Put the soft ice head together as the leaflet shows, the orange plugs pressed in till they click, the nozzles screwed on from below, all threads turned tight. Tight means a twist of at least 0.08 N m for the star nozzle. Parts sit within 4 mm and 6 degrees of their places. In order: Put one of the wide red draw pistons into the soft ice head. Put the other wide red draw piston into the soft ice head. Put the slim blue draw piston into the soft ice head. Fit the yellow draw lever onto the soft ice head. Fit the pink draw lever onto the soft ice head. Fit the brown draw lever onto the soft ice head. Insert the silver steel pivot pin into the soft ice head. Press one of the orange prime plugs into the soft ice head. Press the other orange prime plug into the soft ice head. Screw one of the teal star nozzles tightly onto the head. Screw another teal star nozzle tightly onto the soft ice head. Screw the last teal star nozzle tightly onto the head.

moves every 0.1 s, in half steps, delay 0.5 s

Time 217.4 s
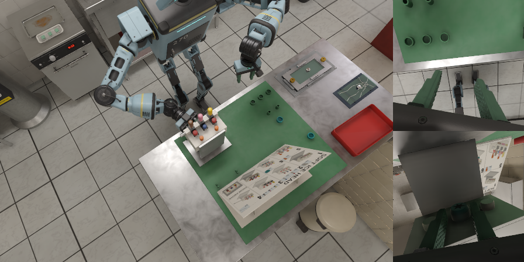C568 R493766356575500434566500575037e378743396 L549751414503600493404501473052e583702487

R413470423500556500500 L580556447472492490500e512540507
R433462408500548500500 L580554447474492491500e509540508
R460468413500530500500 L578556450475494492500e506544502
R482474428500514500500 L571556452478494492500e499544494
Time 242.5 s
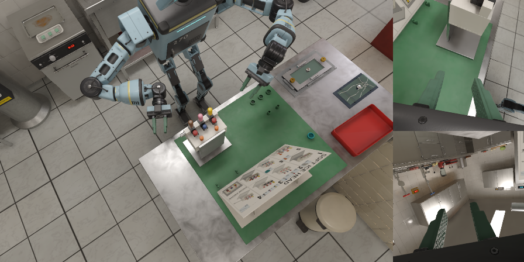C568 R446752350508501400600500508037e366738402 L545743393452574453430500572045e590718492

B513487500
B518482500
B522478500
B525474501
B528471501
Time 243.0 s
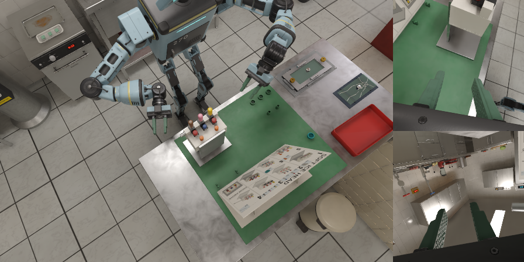C568 R446752348508500400600500508037e366738400 L544743392452574453430500572045e589718490

B530469500
B532467500
B535464500
B536463501
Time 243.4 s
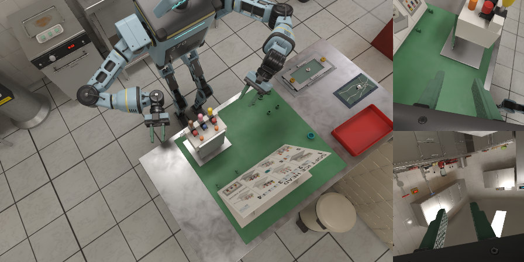C568 R443752335508501400600500508037e363738387 L542743379452574453430500572045e587718477

B536462501
B536462501
B537462500
B536464500
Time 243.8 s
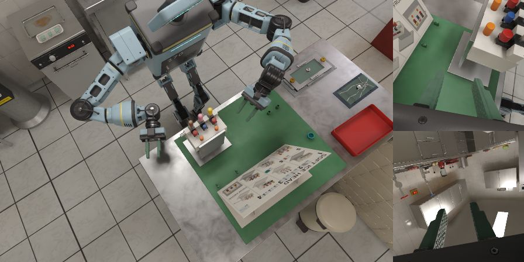C568 R439752316508501400600500508037e359738368 L538743359452574453430500572045e583718458

B533466500
B532467500
B529470500
B526473501
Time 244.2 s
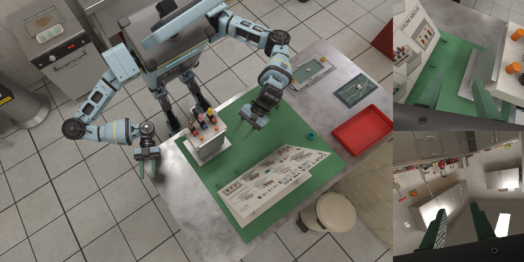C568 R435752293508501400600500508037e355738345 L533743337452574453430500571045e578718436

B523476501
B519481500
B515485500
B510489500
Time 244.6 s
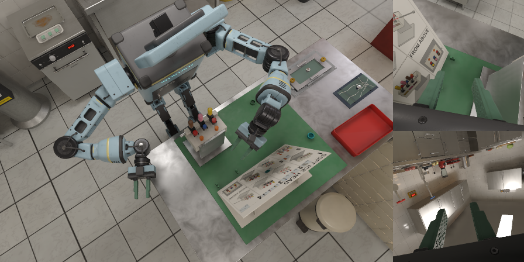C568 R431752274508501400600500508037e351738326 L529743317452575453430500571045e574718416

R500498503 B506493500
hold
hold
hold
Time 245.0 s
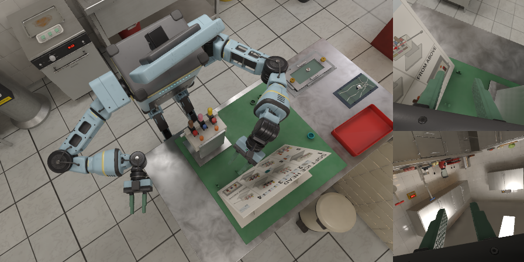C568 R429752261508501400600500508037e349738314 L527743305452575453430500571045e572718404

hold
hold
L531510516503494500508
L564520535506486499500
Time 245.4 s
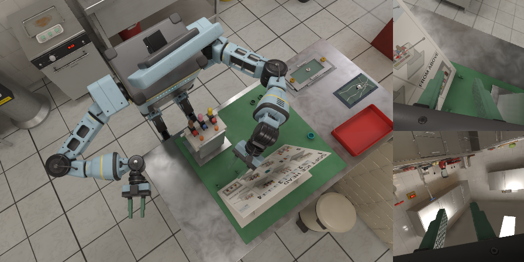C568 R428752259508501400600500508037e348738311 L527743303452574453430500571045e571718402

L587528549508478499500
L593530551510476498500e533502567
L596532551511472496500e529498566
L596532551513468497500e524498565
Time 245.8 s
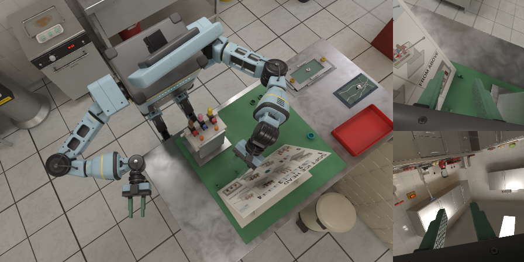C568 R428752259508501400600500508037e348738312 L529743304453575453429500570045e572718404

L596534554514466499500e521500559
L599536553515464497500e518500557
L597532555515464497500e513500553
L596530554514464496500e510498547
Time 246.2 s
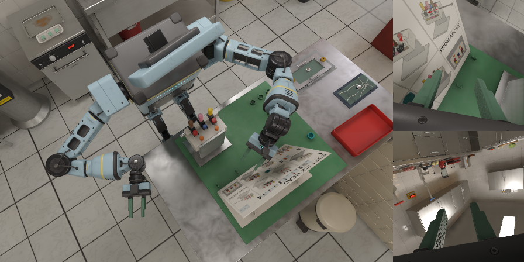C568 R428752260508501400600500508037e348738311 L549750315463579451417497556053e580720417

L597534555517462496500
L597536555517462496500
L597532555515462497500
L597534555515462497500
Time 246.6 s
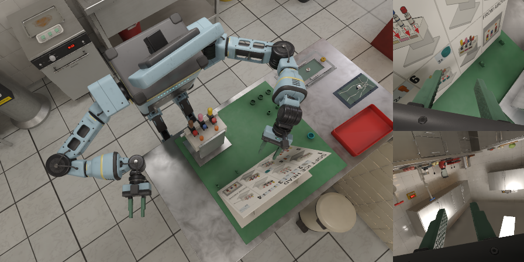C568 R428752260508501400600500508037e348738311 L569757327477584451406493532053e583720430

L596534556514464496500e503498521
L595532555514466496500e502496520
L596532556514468496500e500502516
L595532555513470497500e501506506
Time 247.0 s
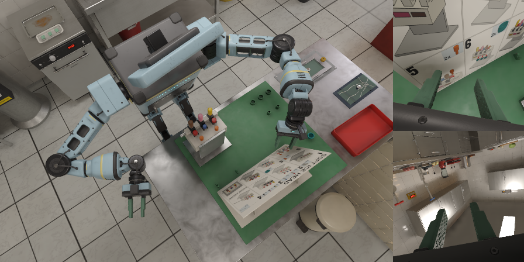C568 R428752259508501400600500508037e348738311 L590764339492590457400493503053e585720438

L591534553510472498500
L582542545510478498500
L561544527507484498500
L536544509504490498500
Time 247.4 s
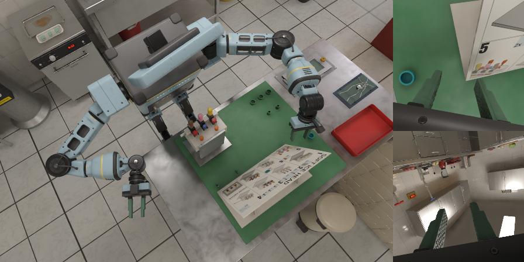C568 R428752260508501400600500508037e348738311 L611772351504594466403496477053e585721443

L516528503
L506510499
hold
hold
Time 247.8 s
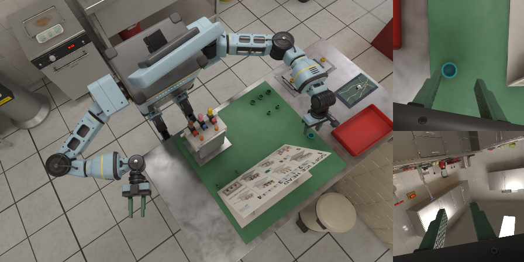C568 R428752260508501400600500508037e348738311 L628780360510596474408499461053e585724441

L495516496
L492532494
L495540493
L501534493
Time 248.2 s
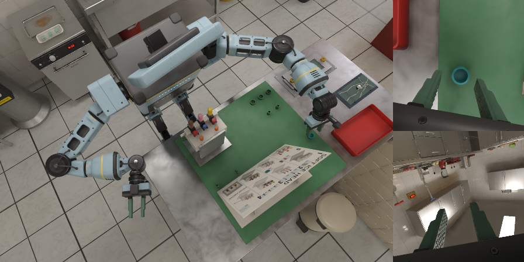C568 R428752260508501400600500508037e348738311 L630784360511596475409500459053e585725440

L502520494
hold
L500500500
L500500500500500500460
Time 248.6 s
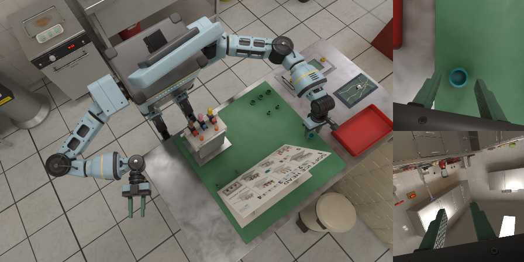C568 R428752259508501400600500508037e348738311 L630789359511596475409500459053e585727439

L500500500500500500460
L500500500500500500460
L500500500500500500468
hold
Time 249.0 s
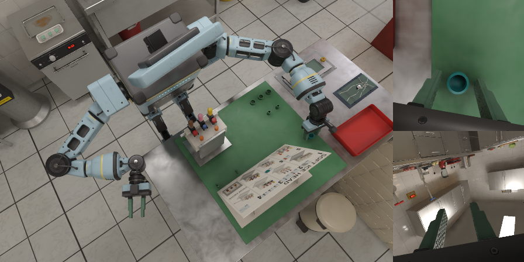C568 R428752259508501400600500508037e348738311 L630792358511596475409500459053e585729438

hold
hold
hold
R535502514500492500515 L487470494500502500500e502480504
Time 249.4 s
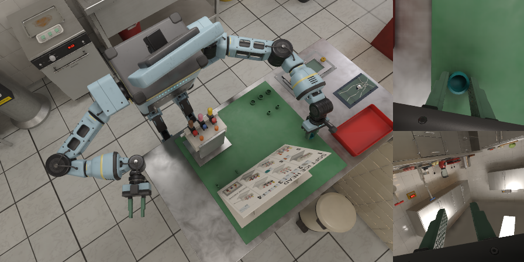C568 R428752260508501400600500508037e348738311 L630792358511596475409500459031e585729438

R571506528500482500500 L470440483500504500500
R593508538500472500500 L449426471500508500500
R603510542500466500500 L433428462500510500500
R611510545500462500500 L422428456500512500500
R611510548500458500500e541518482 L418430455502514501500e497466479
R609510547500454500500e536510485 L416434454502514501500
R611510548500452500500e534508487 L415436452500516500500
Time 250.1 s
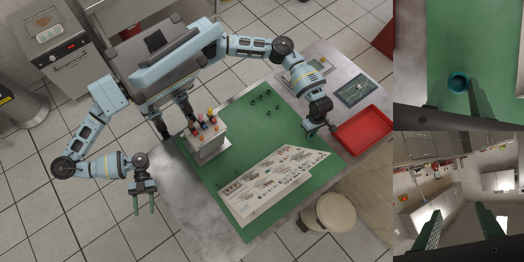C568 R441753264520501402598500520052e354743308 L624782355511596474407500462031e585724439

R610512550500450500500e533508488 L413442451500516500500
R610512552500448500500e534506487 L409446450499516502500
R608510551500448500500e540506486 L407452449499516502500
R606510551500450500500e544506487 L407458449500516500500
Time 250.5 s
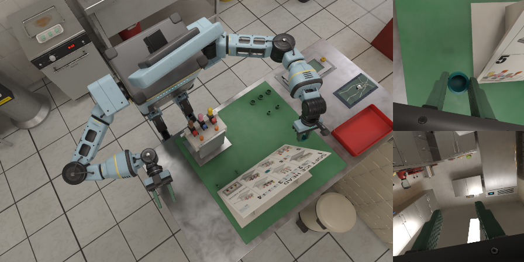C568 R465755274549501413587500549052e364747304 L606766345508596474404500471031e584717435

R607510553500450500500e553506487 L404462446500518500500
R606510551500452500500e560506487 L401468444502518501500
R603512552500456500500e566510490 L400478445502516501500
R601510550500460500500e573510493 L400484445500514500500
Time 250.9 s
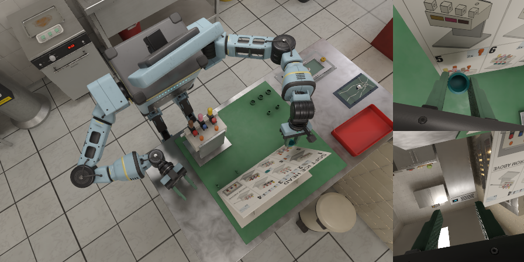C568 R488758285577500436564500577052e372749302 L587755335505596472401500483031e582711426

R604512547500462500500e581512497 L398494444499514502500
R600508539500468500500e582512501 L401498444499514502500
R582506524502480501500 L404508446500512500500
R562502510502490501500 L407516449500510500500
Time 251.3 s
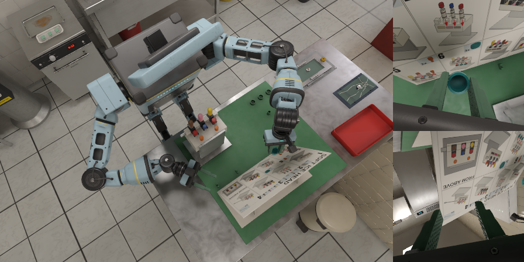C568 R511760297594500466534500594052e385751299 L566748323502596473400500495031e576707413

R534500500500496500500 L425526461500508500500
L452534476
L479524488497502500500
R500500500
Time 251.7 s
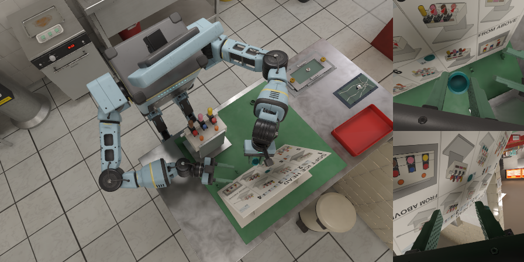C568 R532762305599500488512500599052e402754299 L544747311499596473400500505031e567705399

L502500501
hold
L502502501
L503514503
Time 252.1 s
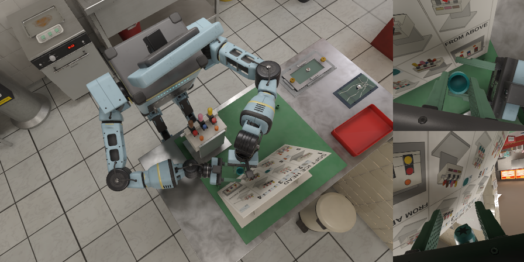C568 R536762305600500490510500600052e406754300 L533753305498596473400500509031e562708392

L503530505
L502538504
L502532501e503508500
L500518500
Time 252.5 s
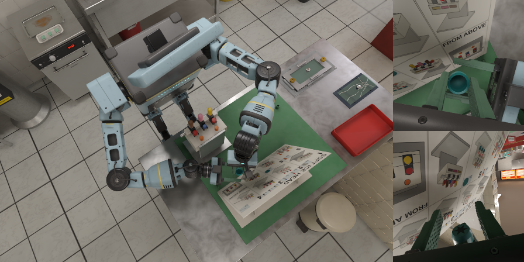C568 R536762305599500490510500599052e406754300 L533753305497596472400500509031e562709392

hold
hold
R500500500500500500460 L500500500
R500500500500500500460
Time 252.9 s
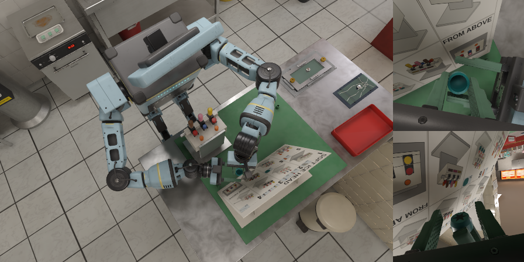C568 R536762305599500490510500599052e406754299 L534760306497596472400500509031e563711393

R500500500500500500460
R498500499500500500468
hold
hold
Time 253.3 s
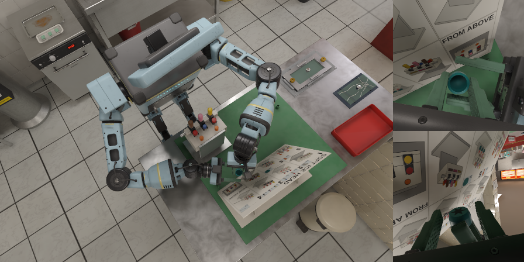C568 R536762305599500490510500599045e406754299 L533761306497596472400500509031e563711393

R501500498 L502500501501500498514
hold
hold
hold
hold
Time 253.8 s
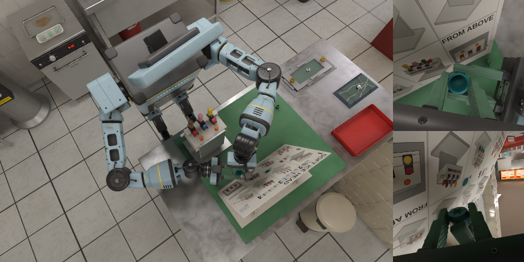C568 R536762305600500490510500600031e406754299 L533761306497596472400500509031e563711393

hold
L499478507
L500454513
L500440516
R493502502 L503438515502500501515
R466504500500496500500 L502424507
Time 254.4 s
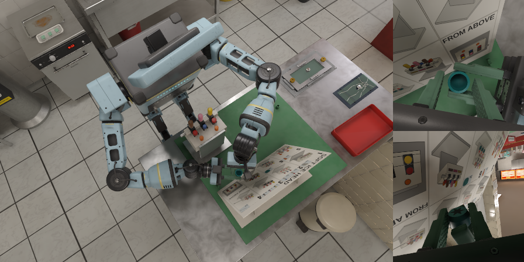C568 R536762305600500490510500600031e406754299 L534761306498596473400501509045e563711392

R433506502500492500500 L500410500e484454500
R410508505500486500500 L497416497e483452496
R398510514501482498500 L498432496
R396518522501480498500 L500464497500500500500
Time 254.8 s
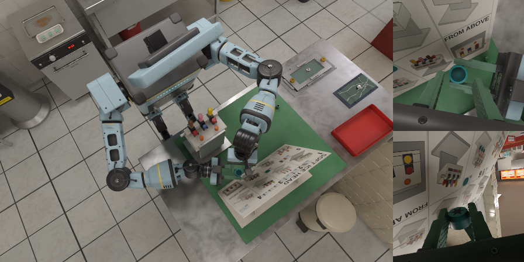C568 R536762305600500490510500600031e406754299 L533751309498596472400501509045e564706395

R399518531500478500500
R403520542500478500500
R408522551500478497500
R417522566500476497500
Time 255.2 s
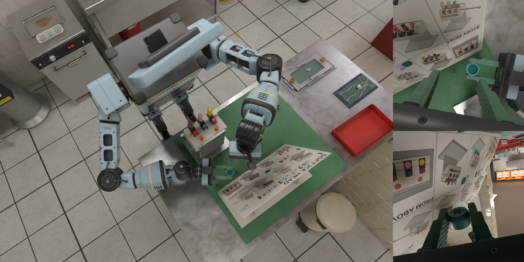C568 R524763306600500496504500600031e393755300 L534735309497596473400500509060e561699395

R429518579501478498500
R446514593500480500500
R464512600500482500500
R487508588500486500500
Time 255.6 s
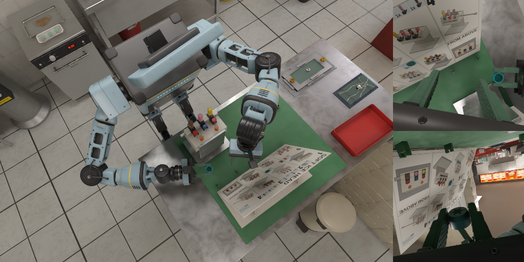C568 R499767314599501513487500599031e366766313 L534731309497596473400500510060e560697394

R507506573500492500500
R527502549500496500500
R538502526
R528500510
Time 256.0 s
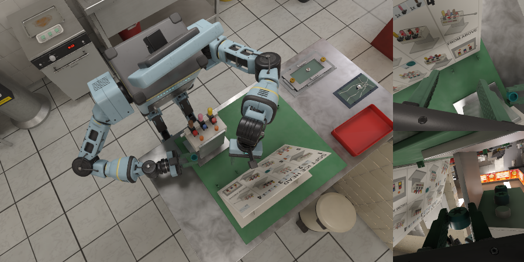C568 R485771332596500528472500596031e355769321 L534731309497596473400500510060e560697394

hold
R500500500
hold
hold
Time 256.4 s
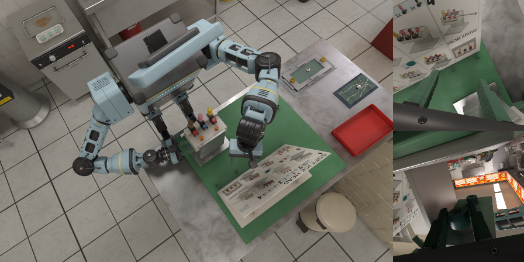C568 R487772345594500533467500594031e358770320 L534731309497596473400500510060e560697394

R500496500
R500490500
R500488500
R500488500
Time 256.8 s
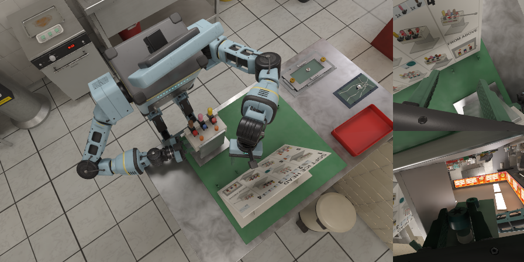C568 R490772346594500533467500594031e362769317 L533731309497596473400500510060e560697394

R499490502
R499488502
R500488500
R500490500
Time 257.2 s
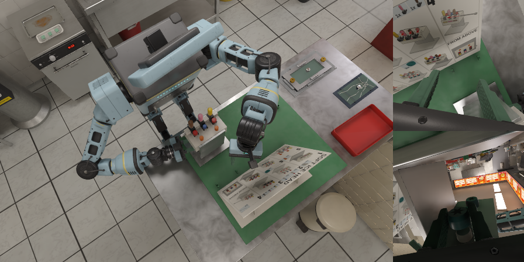C568 R490771346594500533467500594031e362769316 L534731309497596473400500510060e560697394

R500488500
R500490500
R500494500
hold
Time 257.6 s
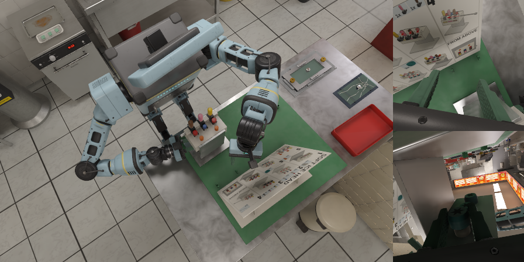C568 R490769346594500533467500594031e363765314 L534731309497596473400500509060e560697394

hold
hold
R500498500
R500496500500496500500
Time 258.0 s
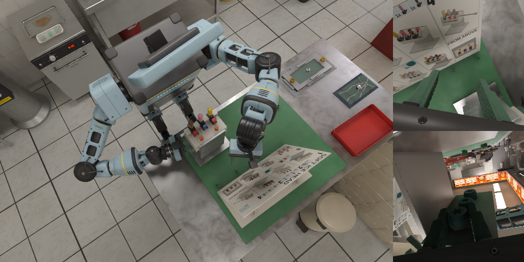C568 R490767346594500533467500594031e363763312 L534731309497596473400500509060e560697394

R500496503500484500500
R500496503500470500500e513520506
R499496504500464500500
R499496502500466500500
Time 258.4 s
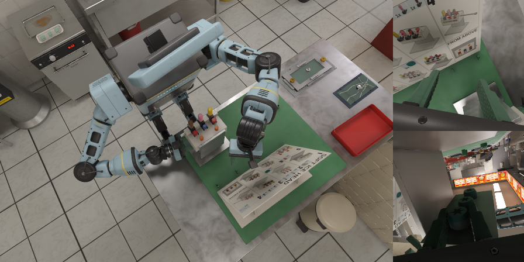C568 R490766346594500533467500594031e363763312 L534731309497596473400500510060e560697394

R499502502501480498500
R500508500
R500508500500500500500
hold
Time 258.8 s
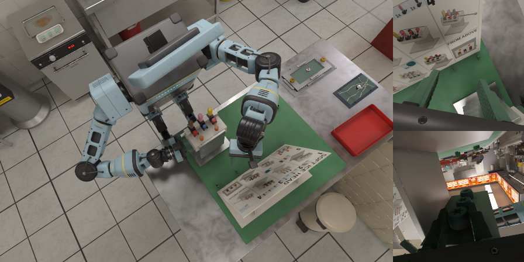C568 R490766347588501548452500588031e366767313 L534731309497596473400500510060e560697394

hold
hold
R500500500500500500500
hold
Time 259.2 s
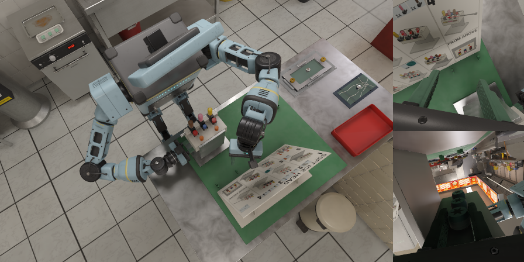C568 R490766347581499558442500581031e368768313 L533731309497596473400500510060e560697394

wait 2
R500500500500500500510
R500500500500500500508
hold
R493498502500502500500
R488496505499504502500
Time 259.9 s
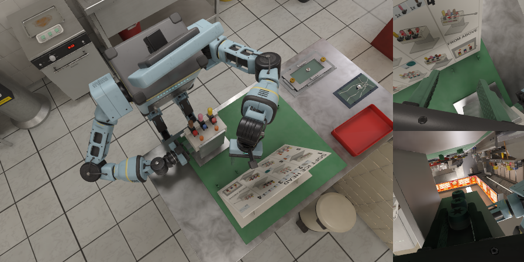C568 R490766347581499558442500581031e368768313 L534731309497596473400500509060e560697394

R497498510
R512498517
R521498522
R524498525
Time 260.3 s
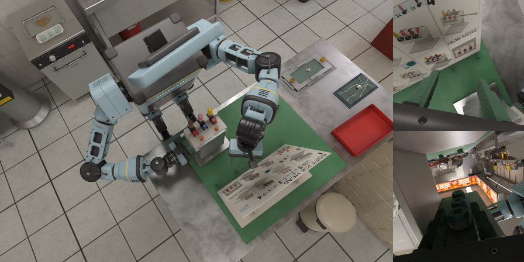C568 R490766347581499558442500581039e368768313 L534731309497596473400500510060e560697394

R524500509
R519500490
R504500477
R485500477
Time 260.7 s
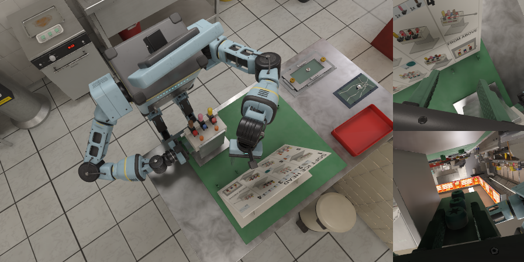C568 R490766349583500556444500583040e369768312 L534731308497596473400500510060e560697394

R476500475
R475500474
R476500488
R480500509
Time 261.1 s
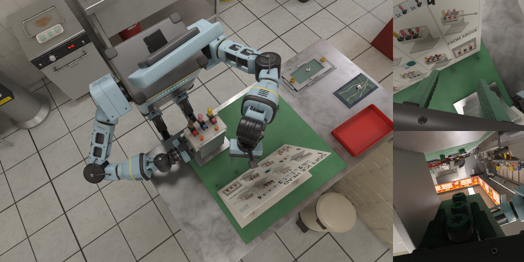C568 R495766349582500557443500582040e372769312 L534731309497596473400500509060e560697394

R496500523
R515500523
R525502526
R526502525
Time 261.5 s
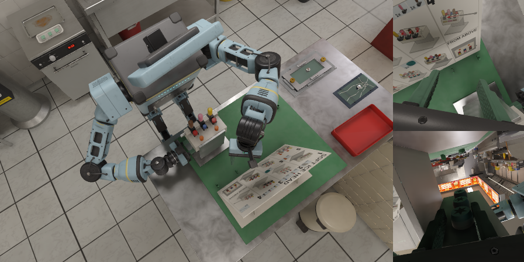C568 R489766345582500557443500582040e367768313 L533731309497596473400500510060e560697394

R524502509
R520500491
R505500478
R485500477
